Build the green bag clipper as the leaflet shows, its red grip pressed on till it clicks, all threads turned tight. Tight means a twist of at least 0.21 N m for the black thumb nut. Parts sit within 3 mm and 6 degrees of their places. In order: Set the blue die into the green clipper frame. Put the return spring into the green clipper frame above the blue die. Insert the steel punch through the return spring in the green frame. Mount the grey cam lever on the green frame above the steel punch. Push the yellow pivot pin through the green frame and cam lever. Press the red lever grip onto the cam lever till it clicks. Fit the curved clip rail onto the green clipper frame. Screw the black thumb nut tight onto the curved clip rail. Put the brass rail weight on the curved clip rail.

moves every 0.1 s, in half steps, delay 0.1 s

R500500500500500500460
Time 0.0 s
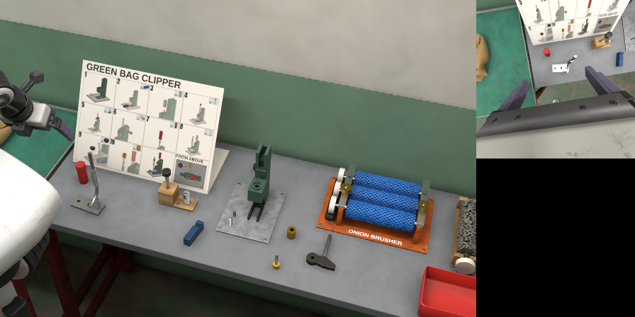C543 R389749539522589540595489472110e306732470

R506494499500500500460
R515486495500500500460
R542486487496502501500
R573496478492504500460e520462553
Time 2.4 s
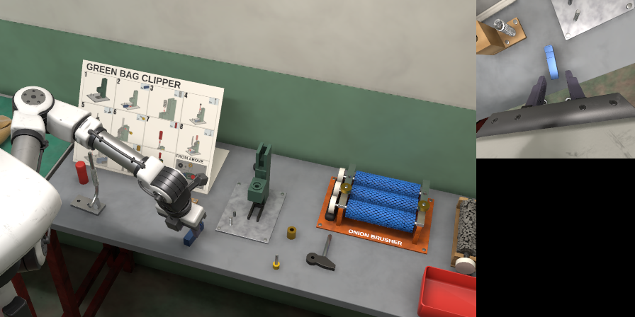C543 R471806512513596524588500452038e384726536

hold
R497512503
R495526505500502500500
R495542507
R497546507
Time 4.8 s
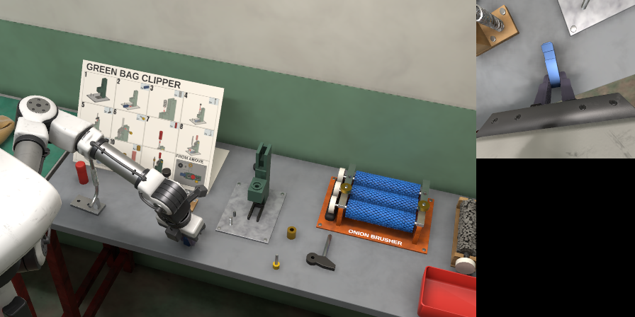C543 R470817513514596524587500451018e384733536

R541436493502494500500e539466502
R576436490500488500500e576472502
R602450488500484500500e610482497
R618476489500482500500e627504491
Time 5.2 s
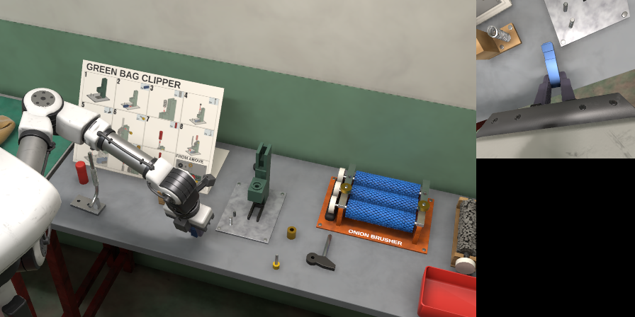C543 R478806512512596525589500455018e392728536

R622496494500482498500e620514486
R601526503500486498500e603526482
R575546508502490500500
R541550512502494500500
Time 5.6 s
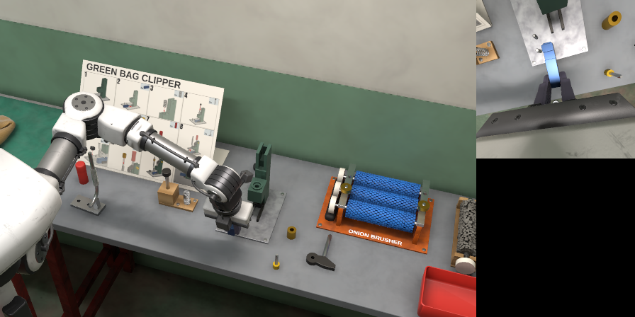C543 R501805511509596525594500465018e415730534

R521534510
R504518507
hold
hold
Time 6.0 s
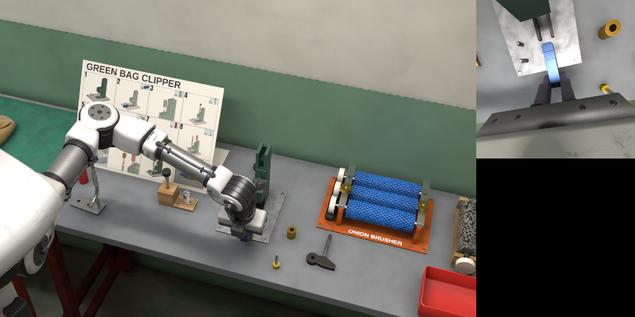C543 R507812512508596526595500468018e421735532

hold
R500506508502500500500
R502512518504498499500
R505516525
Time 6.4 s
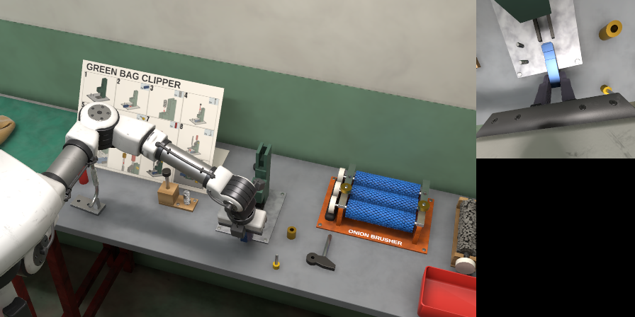C543 R507813513509596527595500468018e421735533

R508512529503500497500
R509506531502500498500
R509502533
R509498533
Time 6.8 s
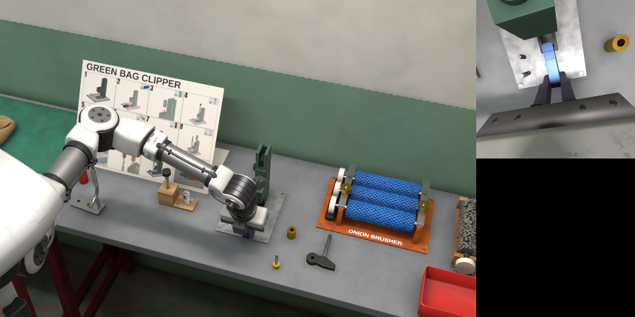C543 R508816519509596528595500469018e420737533

R509498531
R508498527e500496500
R507500521e502496500
Re502496500
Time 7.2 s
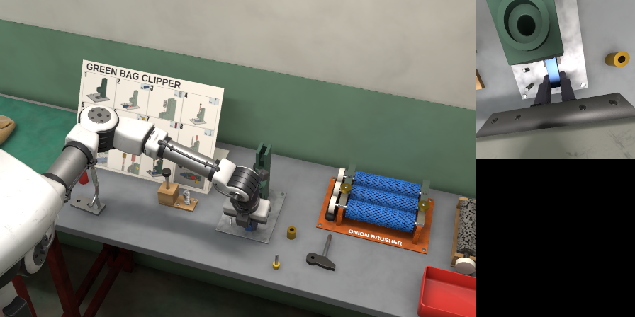C543 R510816525510596528595500468018e420737533

R501500504
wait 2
R501498504
R502500508
R503500512
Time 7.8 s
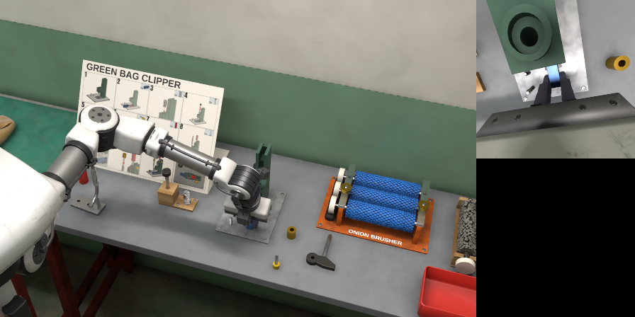C543 R511816526510596528595500468018e420737533

R502500510
R502500508
R501500506
hold
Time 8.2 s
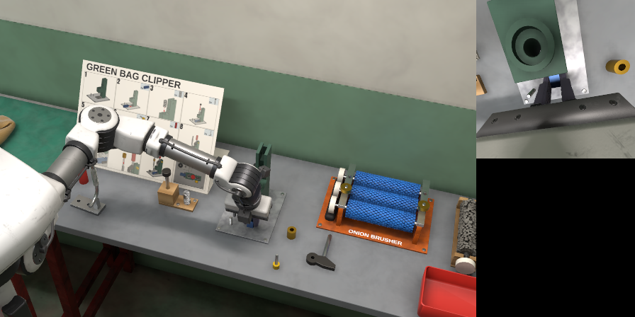C543 R511816527509596528595500468018e420737533

hold
R500500500
hold
R500500500500500500500
hold
R500498500
R500498500502500500500
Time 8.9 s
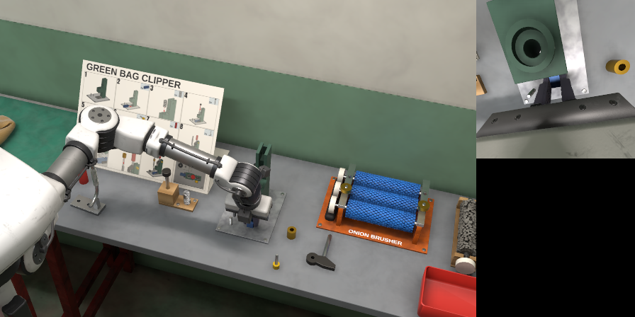C543 R511816527509596527595500468018e420737533

hold
hold
R500500500500500500512
hold
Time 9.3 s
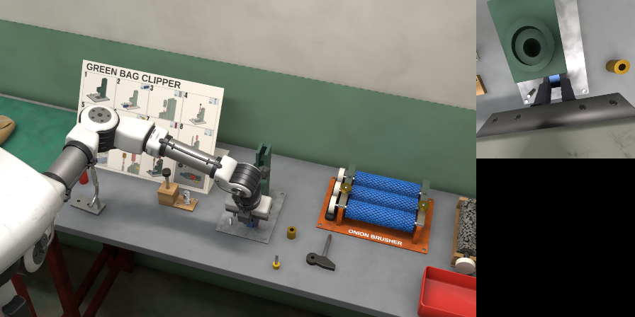C543 R511816527509596528595500468018e420737533

hold
hold
hold
hold
R500486498502500500510
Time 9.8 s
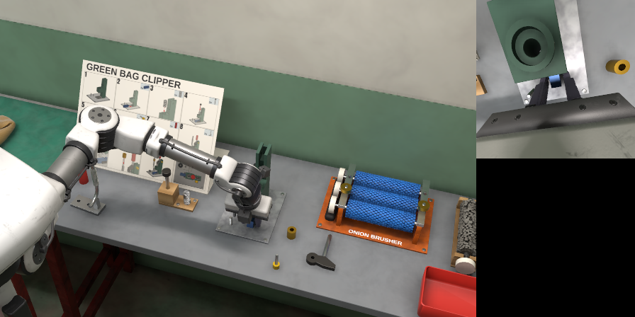C543 R511816527509596528595500468030e420737533

R497472495
R492454483500498500500
R483446469500494500500
R459444454500478500500e482466504
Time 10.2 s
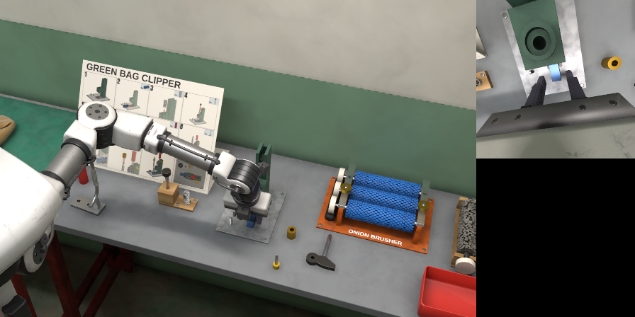C543 R510810525509595528595500469040e419735533

R434452449500458500500e478464503
R417462467500440500500
R412472490498428500500
R413476515498424500500
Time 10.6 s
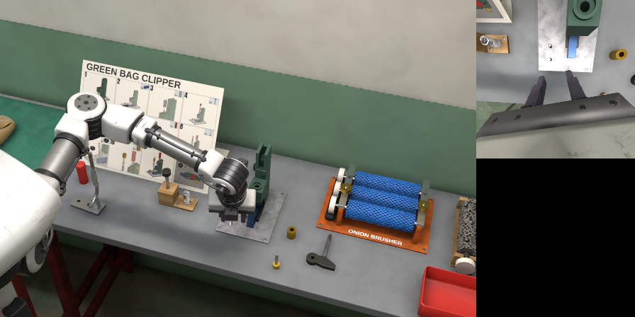C543 R497800518501595530600499499040e415729534

R416484526498422502500e455490508
R420490538498424502500e452490506
R426496547500424500500
R429502558500424500500
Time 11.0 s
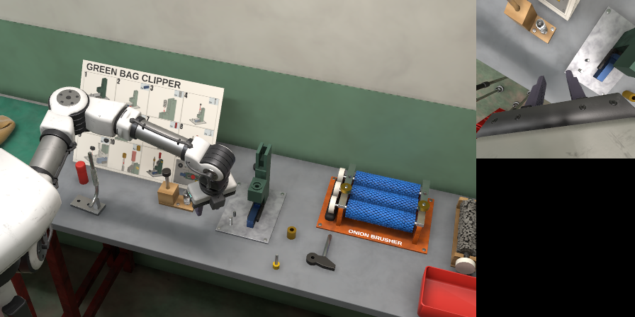C543 R481797523486596526587500550040e405727535

R435506569498426500500
R450516580498438500500e460510503
R467524583500452502500
R484524567500470502500
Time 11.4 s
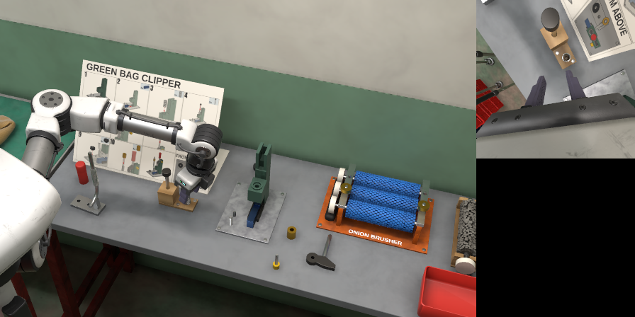C543 R469799538476596516555500584040e395729536

R495520544
R503510522
R502502508502500500500
hold
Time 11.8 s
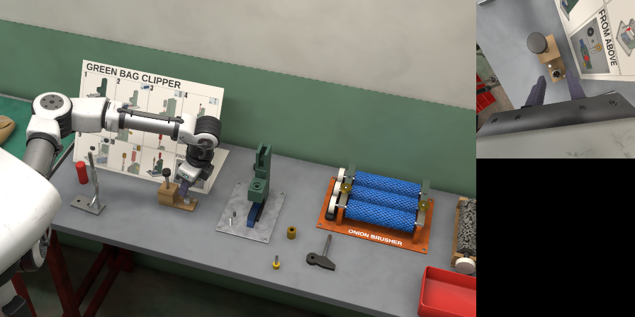C543 R468803546474596513546501589040e394731537

hold
hold
R500512500
R498526500
R497540503
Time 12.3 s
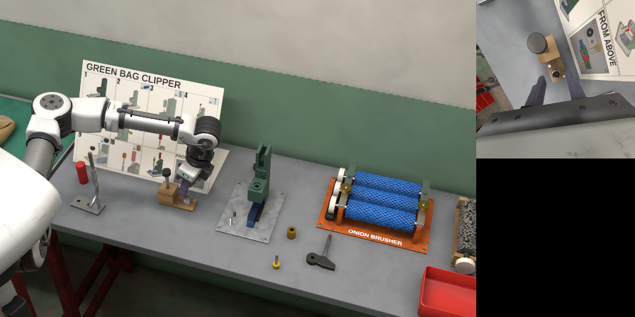C543 R468803546474596514546500589040e394732537

R495544503
R495540503
R496530501
R498518500
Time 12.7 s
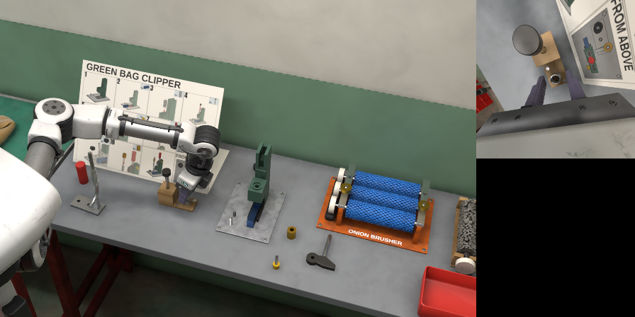C543 R467811546474596514546500589040e394736537

hold
hold
hold
R500500500498500500460
hold
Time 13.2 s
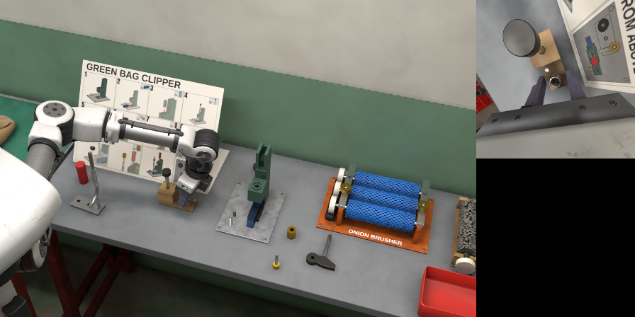C543 R467813547474596514546500589040e394738537

hold
hold
hold
hold
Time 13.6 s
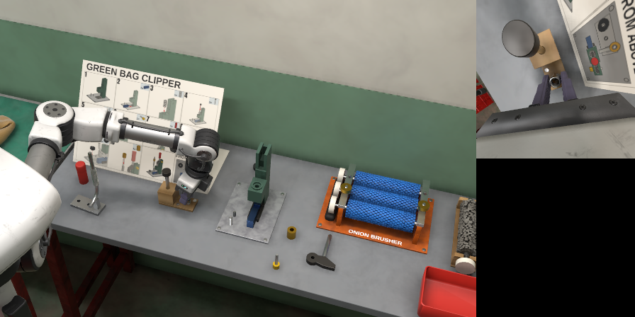C543 R467813547474596513546501589019e394738537

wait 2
R500488500
R502472500500502498500
R506452499500506498500e496466499
R514440497500514498500
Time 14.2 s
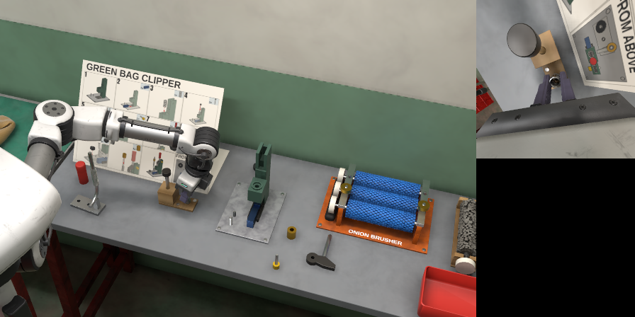C543 R467811547474596513547501589018e393737537

R538432494498534498500
R559434489493554497500
R573442486493566497500e540474497
R575448488495568495500e538472496
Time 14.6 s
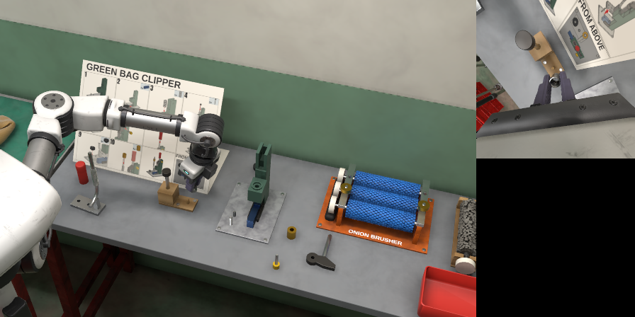C543 R474798545479596516564501576018e396730536

R575454488499570494500e534472495
R573460486499570496500
R573462486502570498500
R573466486502570500500
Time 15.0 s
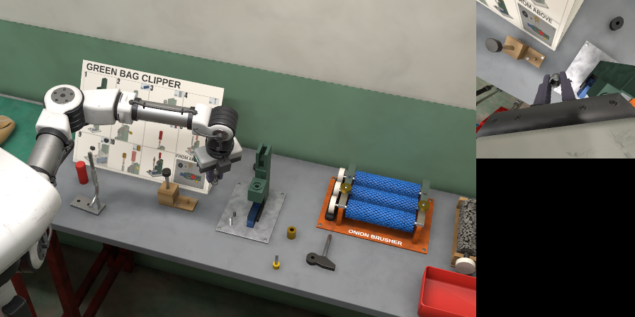C543 R489789543490597521593501538018e404725535

R575470486504570499500
R575476486504570499500e539492492
R575482488506570499500e535490490
R571492489508564498500
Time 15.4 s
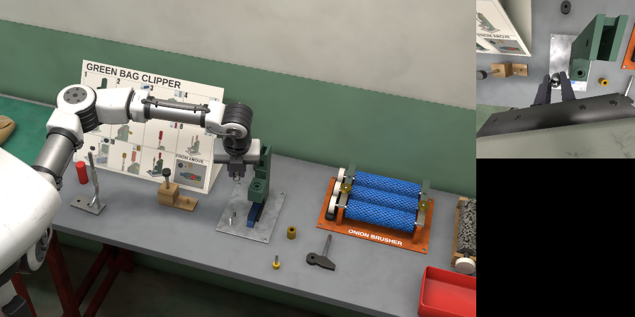C543 R503783540502597525600500491018e412723534

R554506493506548499500
R532514495504528499500
R514512499502512500500
R504506499
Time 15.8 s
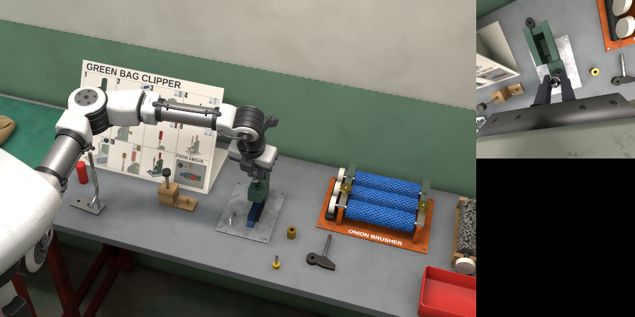C543 R514783538511596527591501458018e418724533

hold
hold
hold
R500502500
R500504500
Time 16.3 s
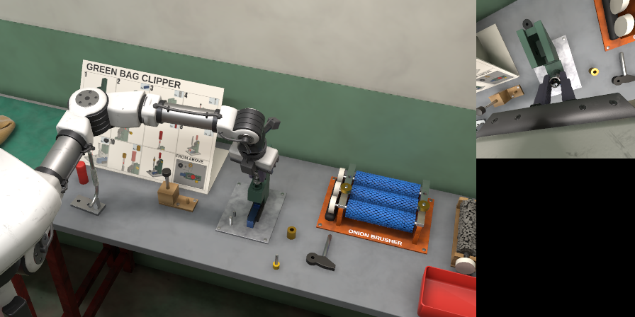C543 R515784538512596527590501456018e418725533

R500508502
R500510502
R500512502
R500512500
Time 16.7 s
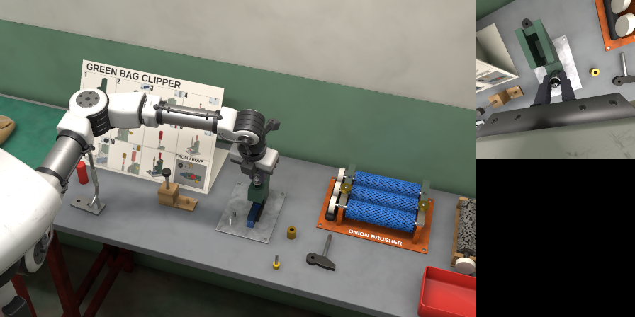C543 R515785538512596527590501456018e418725533

R500514500
R500512500
R500510500
hold
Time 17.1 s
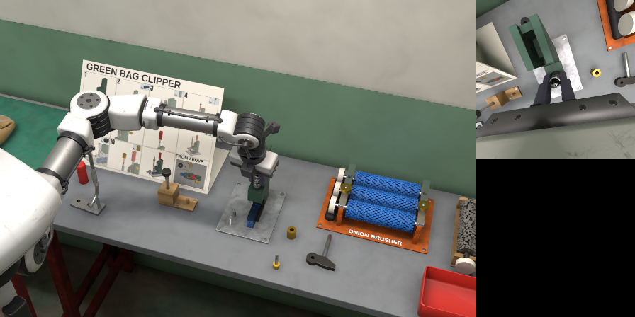C543 R515788538512596527590501456018e418727533

hold
R500504500500500500514
hold
hold
hold
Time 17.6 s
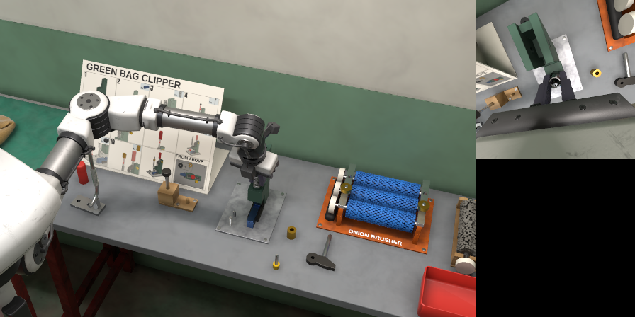C543 R515788538512595527590501456018e418727533

R500500500
hold
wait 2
R497486497500500500512
R496472493
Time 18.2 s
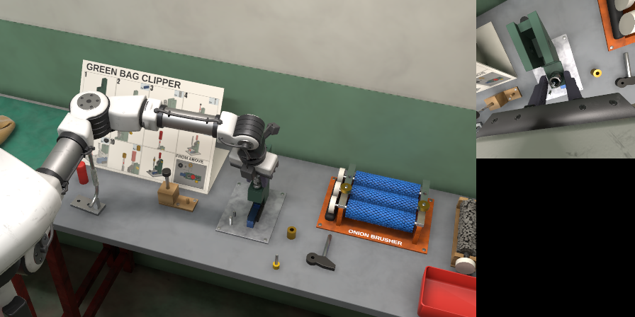C543 R515788538512596527590501456032e418727533

R493450487e493468497
R483440485e487464499
R452440494500504500500e452466506
R415456506498506500500e413476513
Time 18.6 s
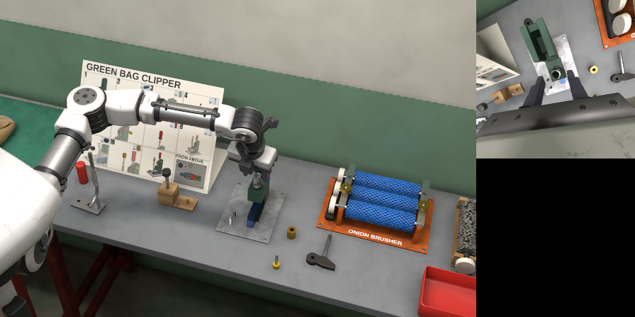C543 R513780536512595527590501456044e416722533

R386476520500506500500e382484513
R375490527500506500500e369494508
R371502530500508500500e363504501
R372510532498508500500e361506491
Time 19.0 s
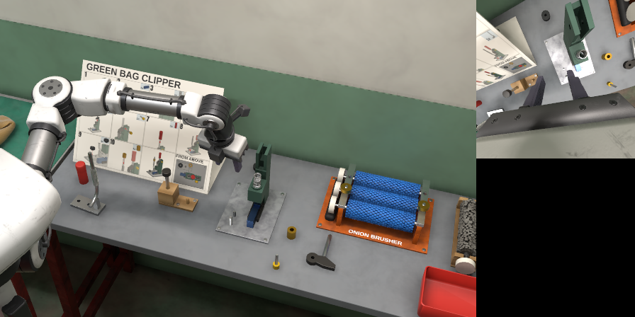C543 R494774539514595527588501452044e395719535

R372518534498508500500
R377524535500508500500
R388532532500508502500
R408536528500506502500e410524470
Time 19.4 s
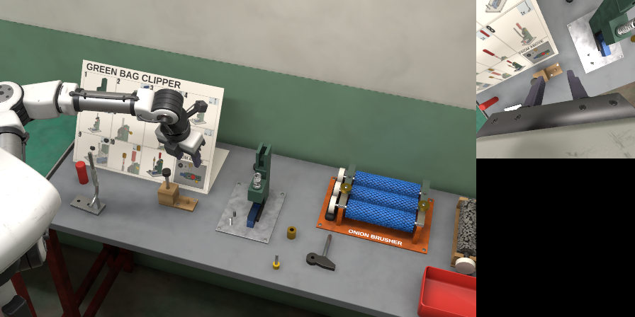C543 R468777546516595525585500447044e368722532

R439536519e440518478
R468530513e469514488
R489518506e487510497
Re500502500
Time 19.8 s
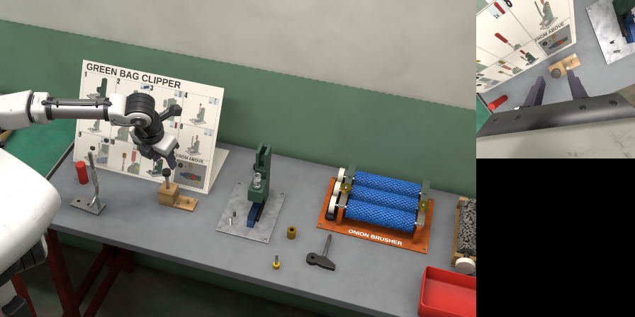C543 R455783550516596525584500445044e355726528

R500500500500500500500
hold
hold
R502512500
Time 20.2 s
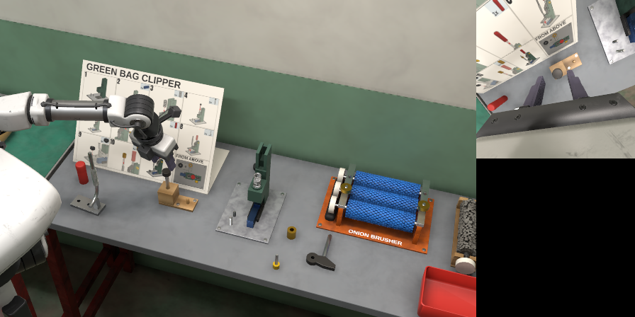C543 R454784550516596525584500445044e355727527

R504528499500502500500
R506542499
R506546501
R505542503
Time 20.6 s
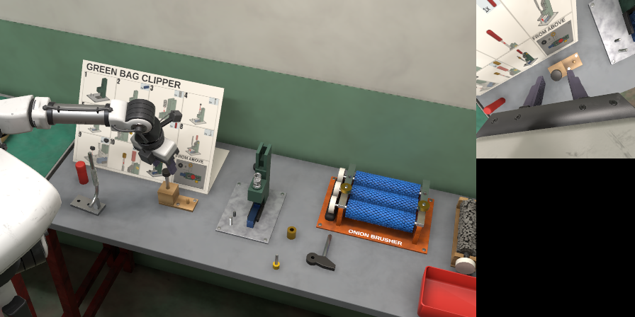C543 R455789550516596525583500444044e355729528

R503532503
R502518502
hold
hold
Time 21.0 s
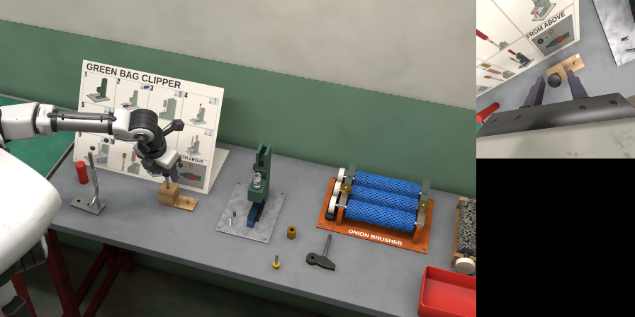C543 R456795550516596525583500444044e356733529

hold
R500500500498500500460
R500500500498500500460
R500500500500500500460
hold
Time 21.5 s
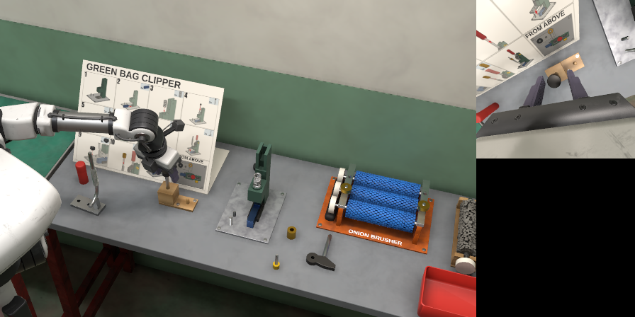C543 R456796550516596524583500444044e356733529

hold
R500500500500500500471
hold
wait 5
R500486500
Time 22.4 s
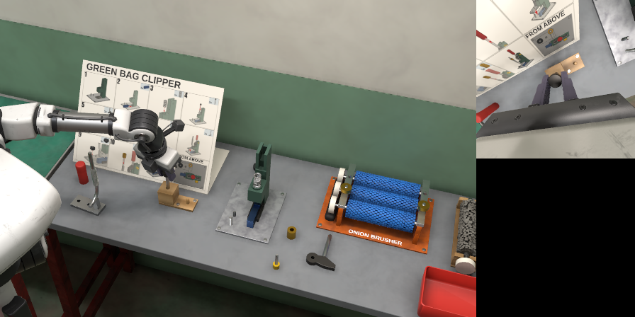C543 R456795550516596524583500444023e356733529

R500472500e498482498
R500452500e495472497
R500438500e497468497
R508430498e504466499
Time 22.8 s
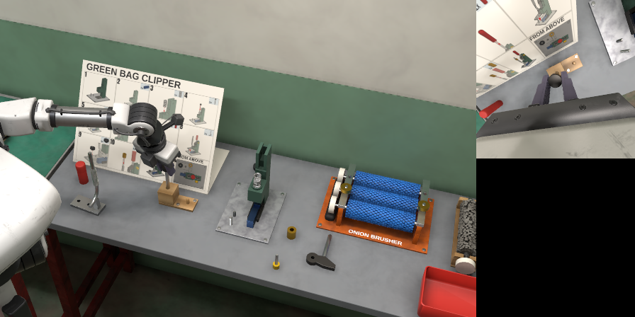C543 R456789550516596524583500444023e356730528

R523428495500502500500e519462504
R555428488500508500500e548460514
R582428482500512500500e578460522
R604430478500514500500e595462525
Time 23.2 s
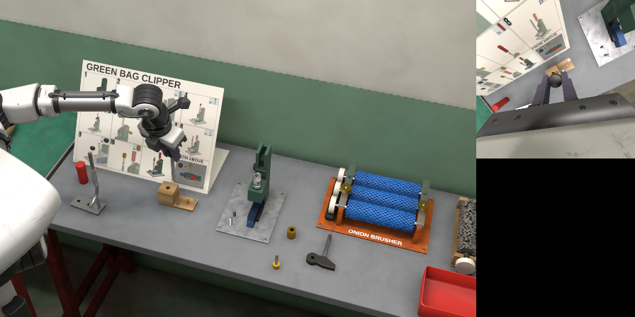C543 R463775549517596524581500442023e360723529

R611436476500514500500e609468522
R618442477500516500500e610470515
R619448474500516500500e614472508
R621452474500516500500e615478502
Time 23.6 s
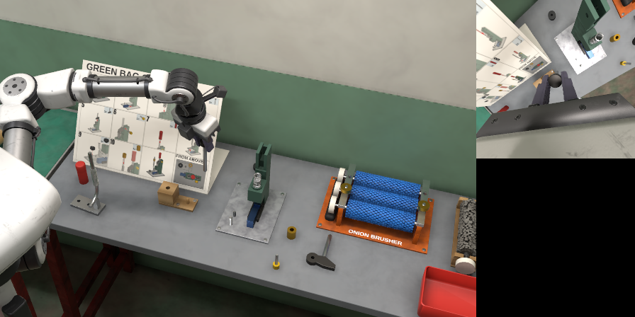C543 R485762544519596522575500434023e381716533

R619458474500516500500e616484496
R611470476500516500500e609492491
R598484479502514500500e594498488
R566502486e561504491
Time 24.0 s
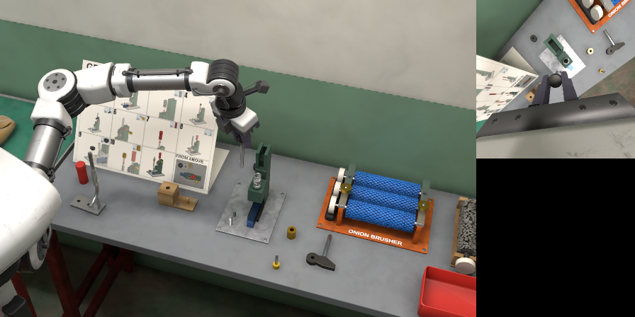C543 R508755539520596519567501426023e404712533

R537512492502504498500e532506495
R514512499500502498500e512506499
Re502500500
hold
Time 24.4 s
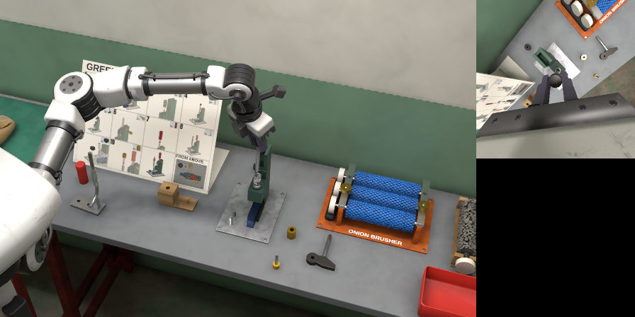C543 R515756538522596519565501424023e413713531

hold
R498508500497502505500
R498518500496506509500
R498528500
